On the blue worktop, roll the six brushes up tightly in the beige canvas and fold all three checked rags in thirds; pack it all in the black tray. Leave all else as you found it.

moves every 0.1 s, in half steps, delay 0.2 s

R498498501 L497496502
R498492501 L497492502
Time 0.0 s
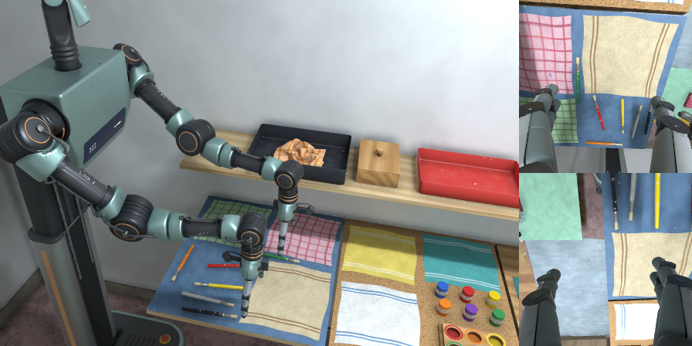C534 R497752473500600500524500597126t500425646i512574647m488574647e417694483 L523746525500600500476500403126t500575645i512426647m488426647e452677560

R497478499e503478498 L497478502e504476500
R497462499e503462498 L496462500e504458500
R496452500e503454498 L496450500e504452500
R496452500e503454498 L494450501e504454500
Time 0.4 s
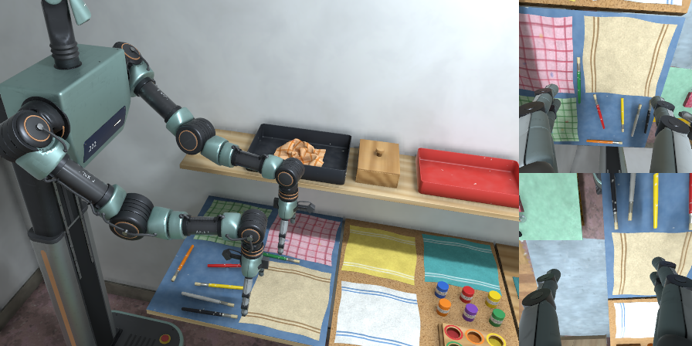C534 R497748473500600500524500597126t500425646i512574647m488574647e418690483 L523742525500600500476500403126t500575645i512426647m488426647e452673560

R497460502e505454497 L494458501e505452501
R498472501e505460497 L497474502e507454500
hold
hold
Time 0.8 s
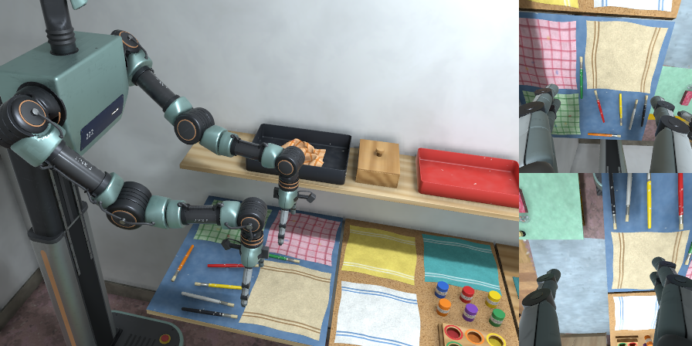C534 R497740473500600500524500597126t500425646i512574647m488574647e417682483 L523733525500600500476500403126t500575645i512426647m488426647e452665560

hold
hold
hold
R484498496500502500500t500507500i500493500m500493500 L494494501494498497500t500492500i500508500m500508500
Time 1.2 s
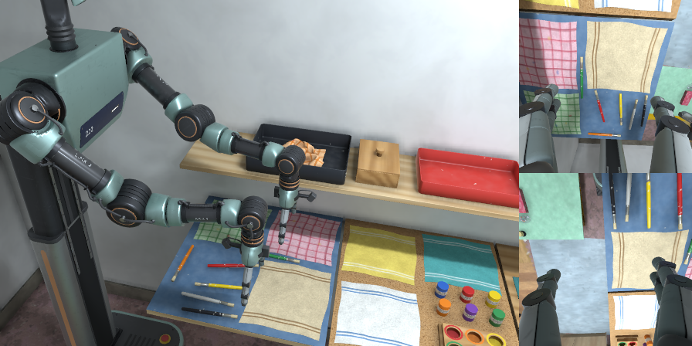C534 R497740473500600500524500597126t500425646i512574647m488574647e417682483 L523734525500600500476500403126t500575645i512426647m488426647e452664560

R471498489500504500500t500512500i500488500m500488500 L493492504485498495500t500488500i500512500m500512500
R460500484500506500500t500511500i500489500m500489500 L489488509479498491500t500489500i500511500m500511500
R454500480500506500500t500509499i500490499m500490499 L486482512475496489500t500491500i500511500m500511500
R446500478500506500500t500507500i500489500m500489500 L485476518471498487500t500493500i500511500m500511500
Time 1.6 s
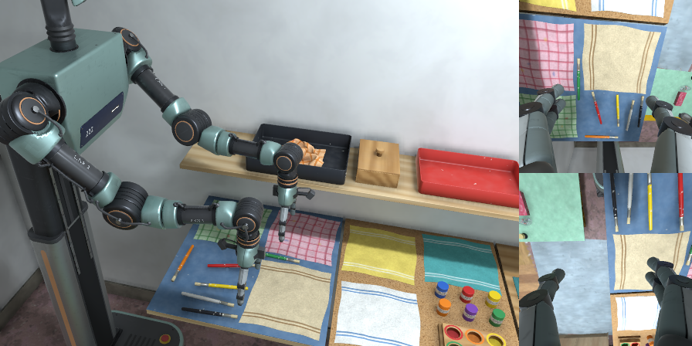C534 R492740471500600500527500596110t500436646i512563647m488563647e413685483 L523732525504599490477491403110t500564646i512437647m488437647e446672562

R441500474500508500500t500506500i500489500m500489500 L477468520470500485500t500494500i500511500m500511500
R436502473500510500500t500506500i500488500m500488500 L459468521469504483500t500494500i500511500m500511500
R432502470500510500500t500507500i500489500m500489500 L441472518469506483500t500494500i500511500m500511500
R432500470500510500500t500507500i500489500m500489500 L420478514472508488500t500493500i500511500m500511500
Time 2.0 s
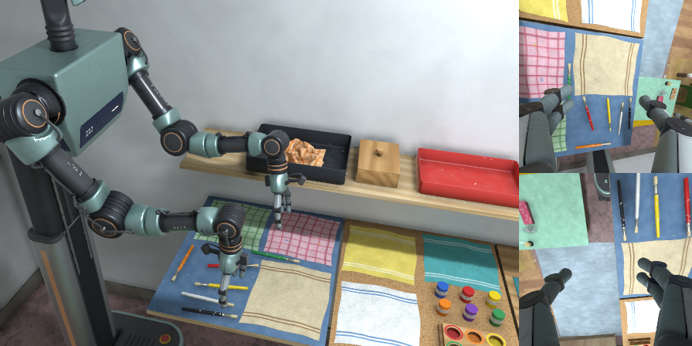C534 R480741465500600500532500595090t500444646i512550647m488550647e402692481 L518726529515594469475473407090t500556646i512449647m488449647e434686570

R432500470500510500500t500508500i500488500m500488500 L405484511473512493500t500492500i500504500m500504500
R430502471500510500500t500508500i500488500m500488500 L400484507473514493500t500491500i500505500m500505500
R429504474500512500500t500509500i500488500m500488500 L400480507475514493500t500491500i500504500m500504500
R431502477500512500500t500509500i500488500m500488500 L403478508480512493500t500496500i500500499m500500499
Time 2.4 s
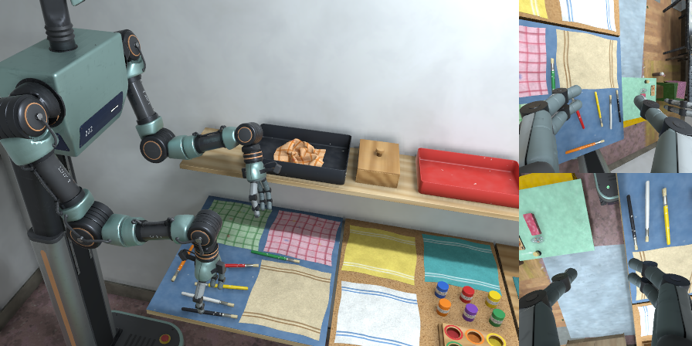C534 R465741458501600500539500592067t500452646i512537647m488537647e388697477 L498722531518584449465457417072t500548646i512458647m488458647e413697578

R430502478500512500500t500509500i500493500m500493500 L403484508481512495500t500497499i500506499m500506499
R426504480501514502500t500512500i500494500m500494500 L399494505481510499500t500498500i500502500m500502500
R427502482501514502500t500512500i500496500m500496500 L401504504484508505500t500495499i500504500m500504500
R427502482500514500500t500512500 L401510504484506509500t500484498i500511499m500511499
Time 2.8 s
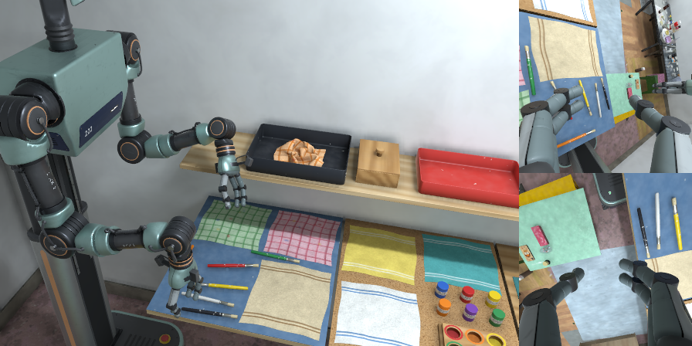C534 R450742454501600500548499588046t500464646i512526647m488526647e373700471 L477719532517575436457447427062t500542646i512463646m488463646e393700584

R427504482498514501500t500506498i500493498m500493498 L399510505484506509500t500498500i500499500m500499500
R428502484500514500500t500504500i500499500m500499500 L402504506486504508500
R425502483500514500500t500502500 L398502508484504509500
R427502482500514500500 L403510512487502510500
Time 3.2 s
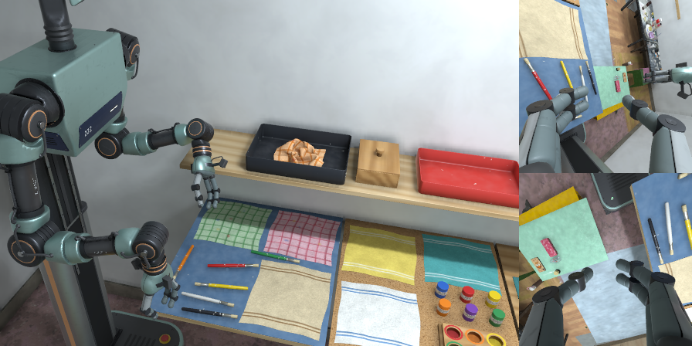C534 R434743450501600500557500582030t500474645i512521646m488521646e357699463 L456721533510568427458437435054t500536645i512465646m488465646e373698589

R427504482500514500500 L407524519493498511500
R427504482500514500500 L423546526505494513500
R430502483500514500500 L438564533515490514500
R435502484501512502500 L445572537519490512500
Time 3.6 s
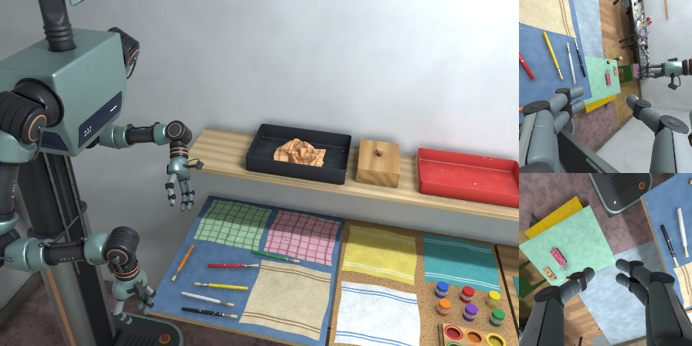C534 R418744446501600500566500576030t500476646i512523647m488523647e339690449 L436726537506566425465431437059t500539646i512462646m488462646e355691595

R440502484501512502500 L446572538520492511500
R444502486500510500500 L446566538520492511500
R450502490500508500500 L449554536517494509500
R457500490500508500500 L453546534514496508500
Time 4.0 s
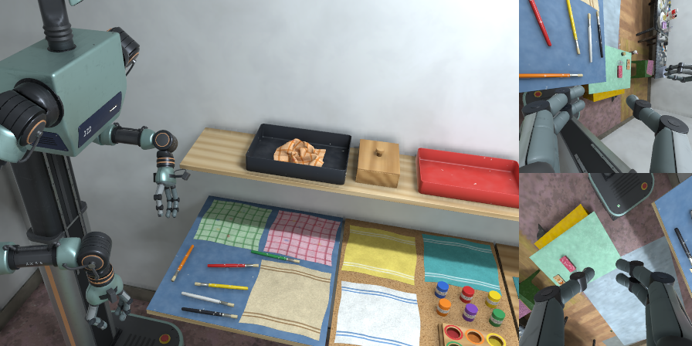C534 R405745442500600500572500569030t500476646i512523647m488523647e327674433 L424742545504576435475438426059t500539646i512462646m488462646e345684596

R465500492500508500500 L460538528513498506500
R471500494500506500500 L469530523510498506500
R479500496500504500500 L477520516507498505500
R487500498 L487510510
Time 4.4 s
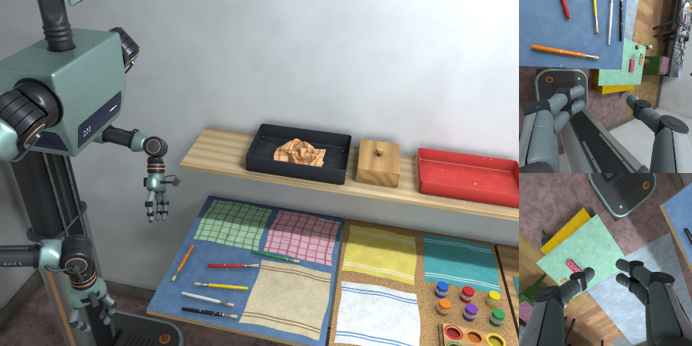C534 R396745440501600500576500565030t500476646i512523647m488523647e324659422 L415750551502582442480444420059t500539646i512462646m488462646e339680598

hold
hold
L501500502
hold
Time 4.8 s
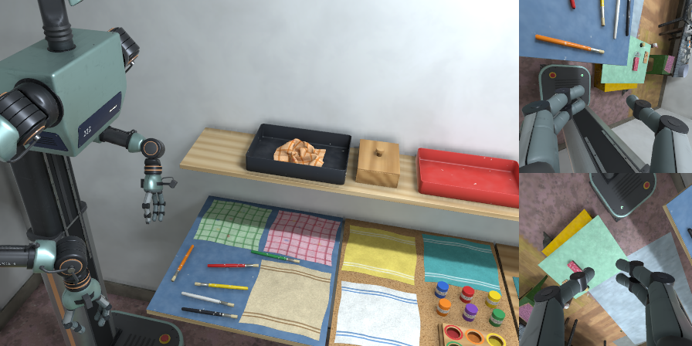C534 R395745440501600500576500565030t500476646i512523647m488523647e325655419 L413752552501583444481445418059t500539646i512462646m488462646e339679598

hold
R501498502
R502496503 L502498503
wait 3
R501502502 L499504503
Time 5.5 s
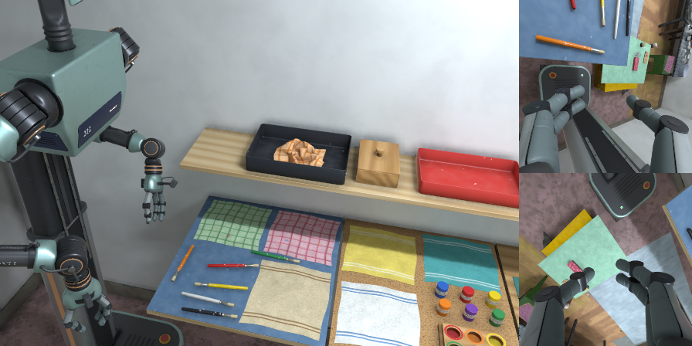C534 R395745440501600500576500565030t500476646i512523647m488523647e325656419 L413752552501583444481445418059t500539646i512462646m488462646e339679598

R501512502e502512499 L499514503e500514500
R498526501e503524494 L501526502e499530498
R499540503e500540500 L501538502e499540498
R501550502e494558513 L500548500e502544499
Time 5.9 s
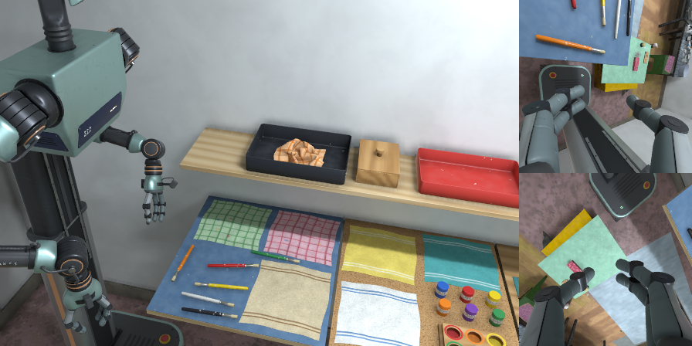C534 R395747440501600500576500565030t500476646i512523647m488523647e325659419 L413754552501583444481445418059t500539646i512462646m488462646e339682599

R501550502e495560515 L500552500e503544501
R501546502e496552509 L501548502e503544501
R501542502e499544503 L500542504e500542500
R501538502e502538496 L501538502e500540500
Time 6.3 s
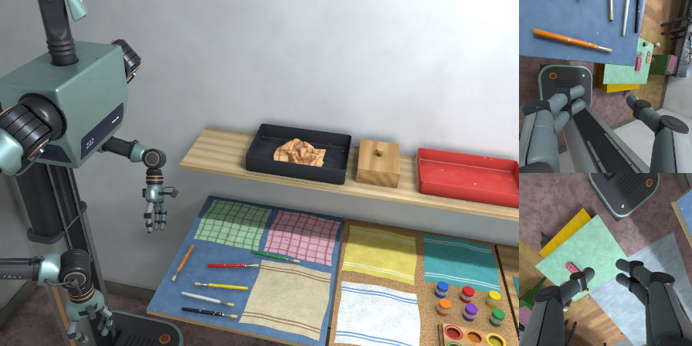C534 R395758440500600500576500565030t500476646i512523647m488523647e323671422 L413765552501583444481445419059t500539646i512462646m488462646e339692599

R499538503e502540499 L501540502e499540498
R499540503e500542500 L501542502e500542500
R501542502e500544500 L501542502e500542500
R501540502e501542497 L501540502e499542498
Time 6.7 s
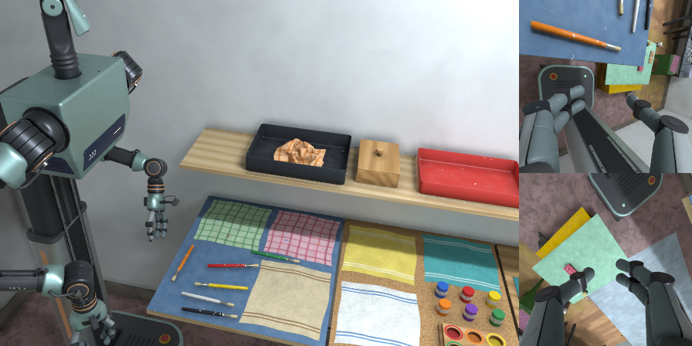C534 R395767440500600500576500565030t500476646i512523647m488523647e323680422 L413774552501583444481445418059t500539646i512462646m488462646e339701599

R501534502e504532491 L501534502e498540497
R501524502e512516477 L498526501e496536498
R501512502e509504483 L498512501
Re504500495
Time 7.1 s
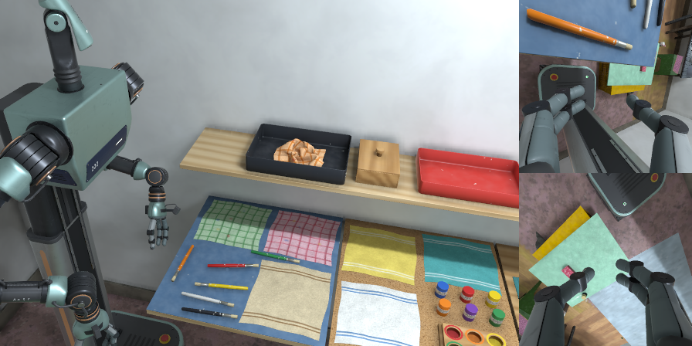C534 R395775440501600500576500565030t500476646i512523647m488523647e325687420 L413782552501583444481445418059t500539646i512462646m488462646e339710599

L501500502
hold
hold
hold
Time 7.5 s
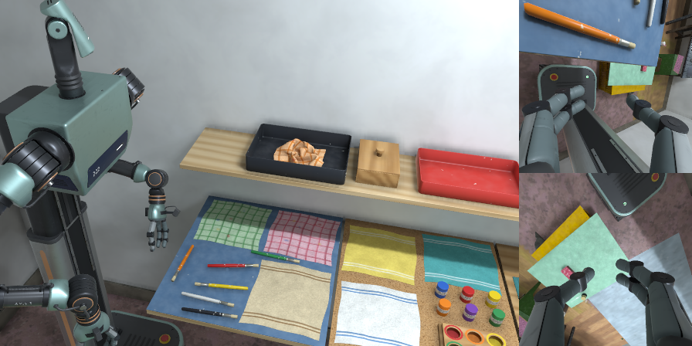C534 R395776440501600500576500565030t500476646i512523647m488523647e325687419 L413783552501583444481445418059t500539646i512462646m488462646e339710598

B501501505
B503503514
R501498502 B505506526
B507509537
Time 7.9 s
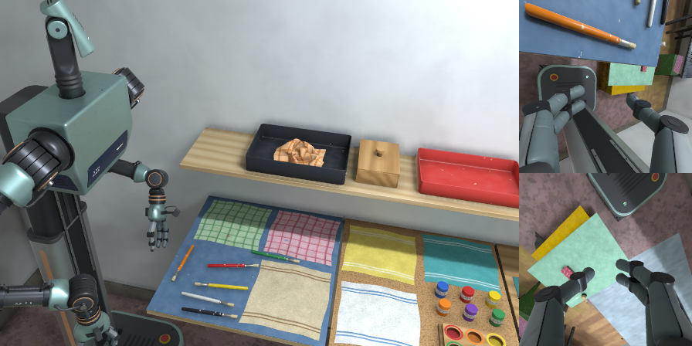C534 R396776440501600500575500566030t500476646i512523647m488523647e328687419 L413783553502583444482445418059t500539646i512462646m488462646e338710598

B509511547
B511513557
B513515565
B514517570
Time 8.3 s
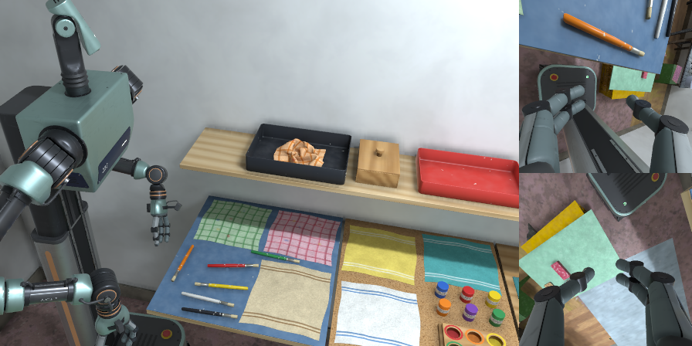C534 R412776448501600500567500574030t500476646i512523647m488523647e350687418 L416783562508583445492445417059t500539646i512462646m488462646e335711598

B514518574
B514518577
B514518576
B514518577
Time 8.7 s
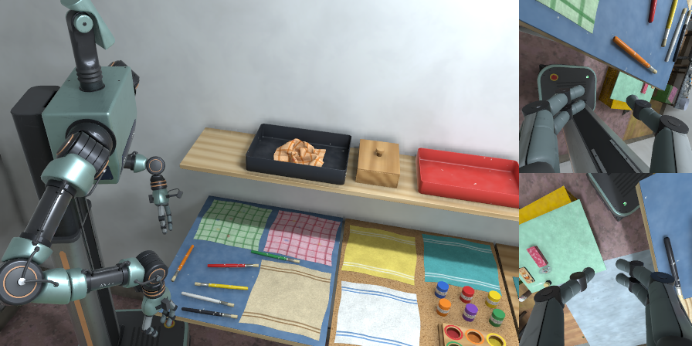C534 R439776467500600500549500587030t500476646i512523647m488523647e384687425 L418783579520583448510445417059t500539646i512462646m488462646e331711597

B514517574
B513516568
B512514560
B510512553
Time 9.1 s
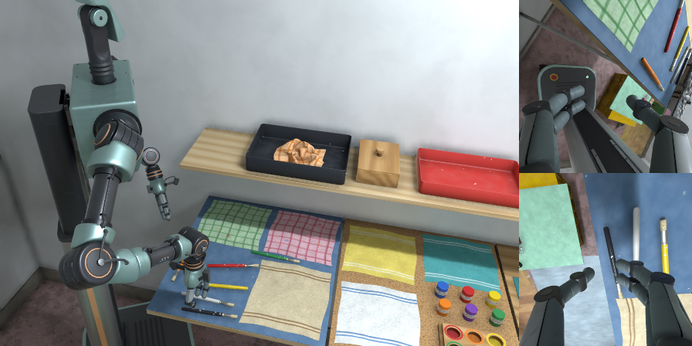C534 R461776493500600500528500596030t500476646i512523647m488523647e417687439 L415783597531583454529445421059t500539646i512462646m488462646e326710595

B508510543
B506508531
B504505520
B502502509
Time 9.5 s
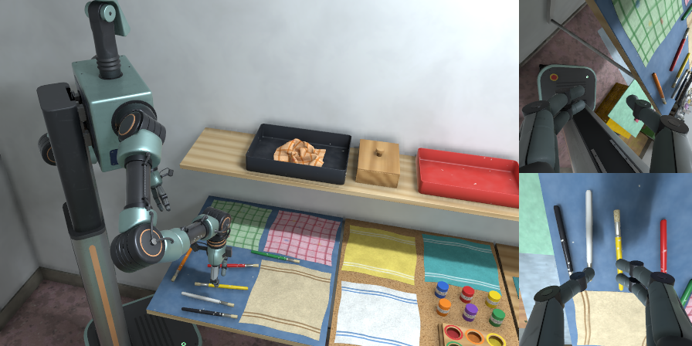C534 R472776512500600500514500599030t500476646i512523647m488523647e435687451 L411783608538583459540445427059t500539646i512462646m488462646e324710593

hold
hold
R498516501t500502500i500499500m500499500 B500500500
R498534504t500505499i500496499m500496499
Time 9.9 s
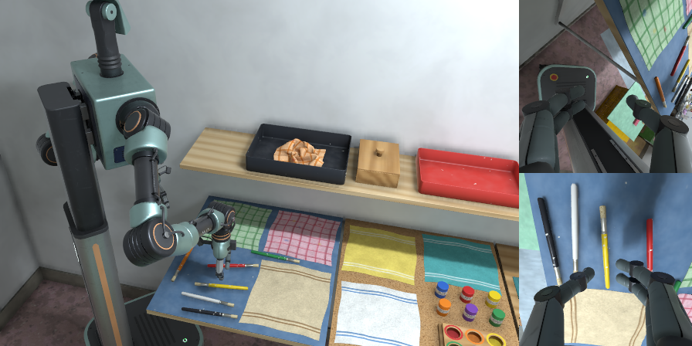C534 R473776515500600500511500599030t500476646i512523647m488523647e437687452 L410783610539583460542445428059t500539646i512462646m488462646e324710593

R496542505500498500500t500501500i500498500m500498500
R495546503t500504499i500496499m500496499
R495544503t500501500i500499500m500499500
R498540504
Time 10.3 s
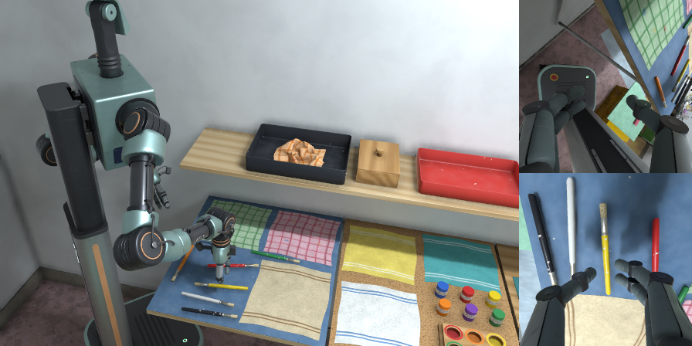C534 R473784516500600500510500599025t500478645i512520646m488520646e424700459 L410783610539583460542445428059t500539646i512462646m488462646e324710593

R498530501m500501500
R498522501t500499500i500501500
hold
R501502502
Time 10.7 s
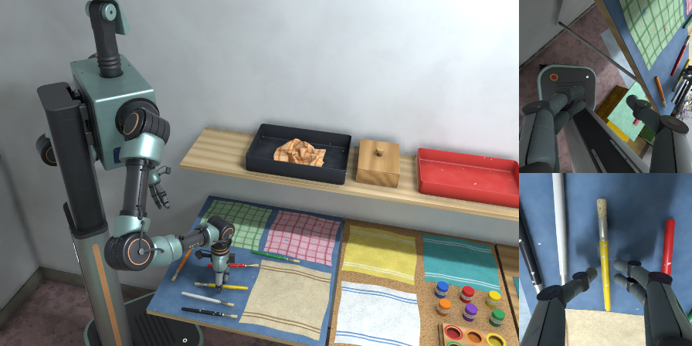C534 R472792516500600500510500599023t500479645i512519646m488520646e418706465 L410783610539583460542445428059t500539646i512462646m488462646e324710593

hold
Rt500504500i500496500m500496500
hold
hold
Rt500504500i500496500m500496500
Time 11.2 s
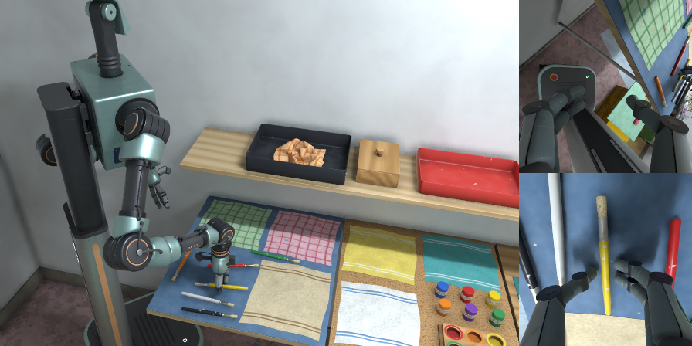C534 R473793516500600500510500599021t500480645i512519646m488519646e418707465 L410783610539583460542445428059t500539646i512462646m488462646e324710593

Rt500504500i500496500m500496500
Ri500496500m500496500
Rt500504500i500496500m500496500
Rt500504500i500496500m500496500
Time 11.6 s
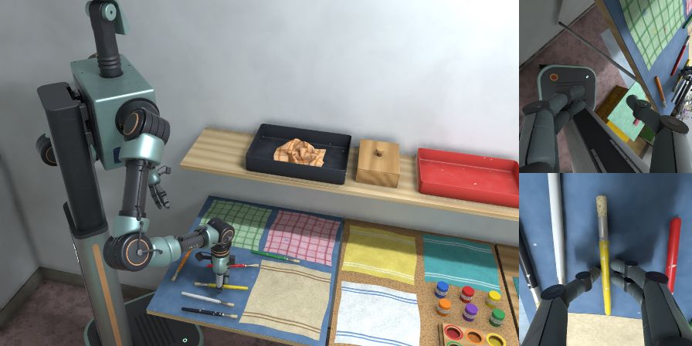C534 R473793516500600500510500599012t500485645i512514646m488514646e418707465 L410783610539583460542445428059t500539646i512462646m488462646e324710593

R498500501t500499500i500496500m500496500
Rt500501499i500499499m500499499
Rt500505498i500497498m500497498
hold
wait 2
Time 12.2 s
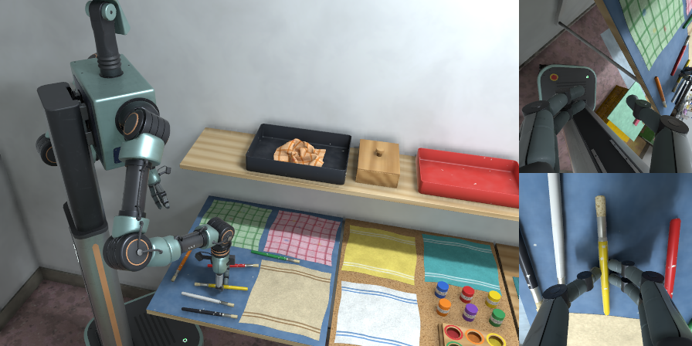C534 R472793516501600500510500599007t500487645i512511646m488512646e418707465 L410783610539583460542445428059t500539646i512462646m488462646e324710593

R501492502
R501482502
R508468502
R520458502t500502499i500498500m500498500
R542462505499502503500t500502499i500497500m500498500
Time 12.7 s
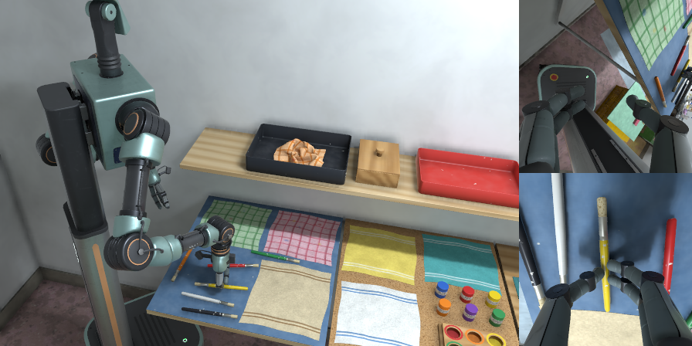C534 R473789516501600500510500599002t500491644i512509645m488509645e421704463 L410783610539583460542445428059t500539646i512462646m488462646e324711593

R566468506501504502500t500499502i500500502m500500502
R580482507500506500500t500500502i500498501m500498501
R587492507500506500500t500501502i500497501m500497501
R590496508500506500500t500503501i500496500m500495500
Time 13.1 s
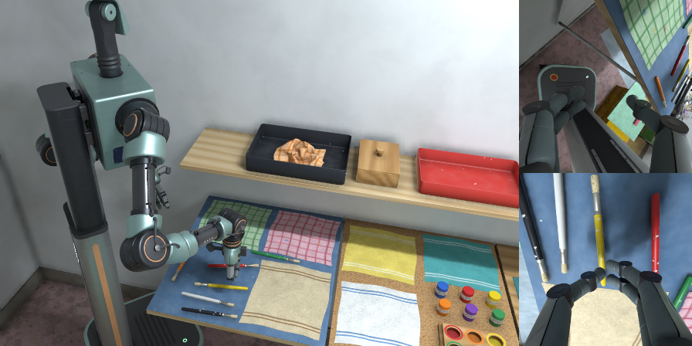C534 R486783517500600500513500599000t500491645i512508646m488509646e433703462 L410783610539583460542445428059t500539646i512462646m488462646e324710593

R580496507499506498500t500501500i500499500m500499500
R547498505t500505498i500496499m500496499
R513498502t500508496i500494497m500494497
Rt500508496i500493497
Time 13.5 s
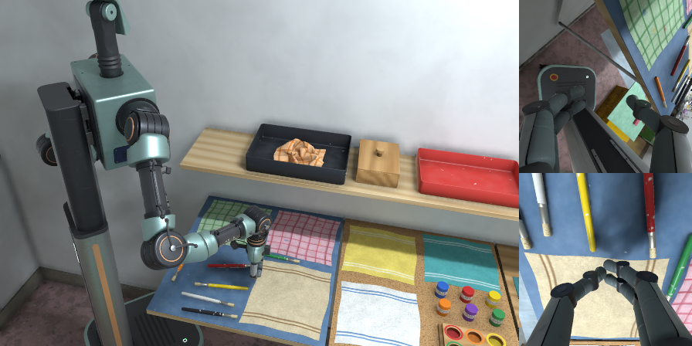C534 R502782518500600500517500599000t500493645i512505646m488505646e441710470 L410783610539583460542445428059t500539646i512462646m488462646e324710593

Rt500505498i500496498m500496498
R498498501t500501500i500499500m500500501
Rt500486505i500515505m500515505
Rt500459508i500533507m500532507
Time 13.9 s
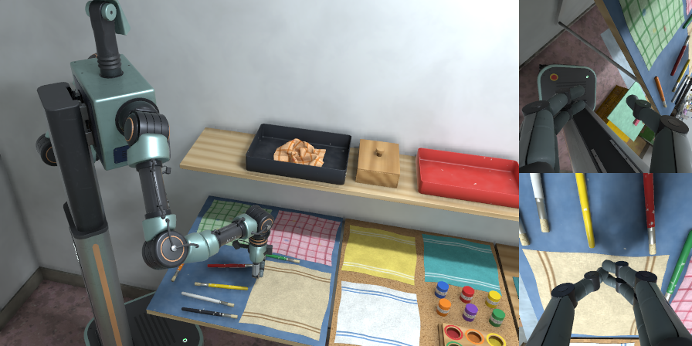C534 R502782518500600500517500599000t500495645i512504646m488504646e441710470 L410783610539583460542445428059t500539646i512462646m488462646e324710593

Rt500446505i500558503m500553504
Rt500445496i500550499m500556497
Rt500468495i500539495
Rt500481495i500522495m500523494
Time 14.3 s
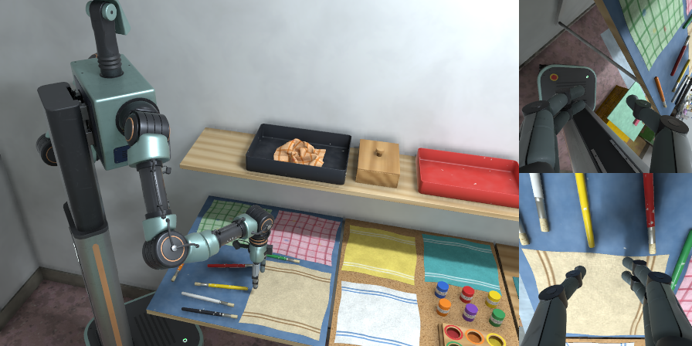C534 R502782518500600500517500599090t500445651i512552652m488551653e441710470 L410783610539583460542445428059t500539646i512462646m488462646e324710593

Rt500492497i500512496
Rt500494498i500505498
R496498500t500505499i500494499m500494499
R488498500t500511499i500489499m500489499
